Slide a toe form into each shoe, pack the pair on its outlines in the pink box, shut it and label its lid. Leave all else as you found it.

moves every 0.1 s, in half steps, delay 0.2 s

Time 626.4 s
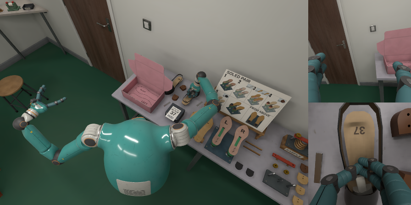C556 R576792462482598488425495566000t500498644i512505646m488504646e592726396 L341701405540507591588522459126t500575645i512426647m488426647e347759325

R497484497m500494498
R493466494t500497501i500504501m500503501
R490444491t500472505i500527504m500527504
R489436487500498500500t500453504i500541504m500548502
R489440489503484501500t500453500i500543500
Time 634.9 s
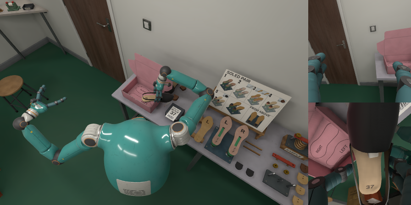C556 R496745436471596495514499401058t500482641i512558646m488556646e580711409 L341701406540508591588523459126t500575645i512426647m488426647e347759325

R418518560500550500500
R429526571500550500500
R444536577500550500500
R462546584501548502500
R476546578503542501500
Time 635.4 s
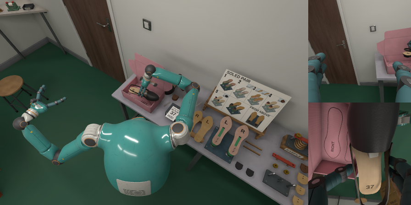C556 R473749451472596507469499405058t500482641i512558646m488556646e559710420 L341701406540508591588522459126t500575645i512426647m488426647e347759325

R490538564502532499500
R499524541500520500500
R501512519
hold
hold
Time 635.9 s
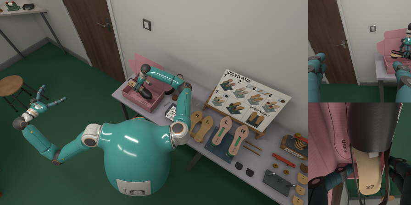C556 R468759468476596516443499418058t500482641i512558646m488556646e548714423 L341701406540508591588522459126t500575645i512426647m488426647e347759325

R502498499
hold
R500500500
R497514499495502498500
R492530497490502497500
R490548497488502496500
R490560497485502495500
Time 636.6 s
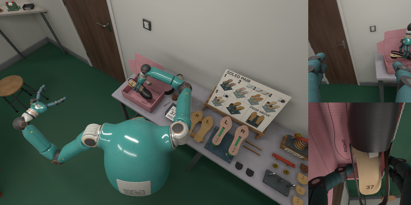C556 R468761468476596515443498418058t500482641i512558646m488556646e547714423 L341701405540507591588523459126t500575645i512426647m488426647e347759325

R492564497490500495500
R494562496495500498500
R499560496
R499558496
R499548496
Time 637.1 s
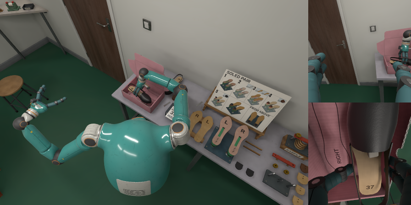C556 R466776466480598506442493419058t500482641i512558646m488556646e541722423 L341701406540508591588522459126t500575645i512426647m488426647e347759325

R497538497
R497532497
R497528497
R499520496
R499514498
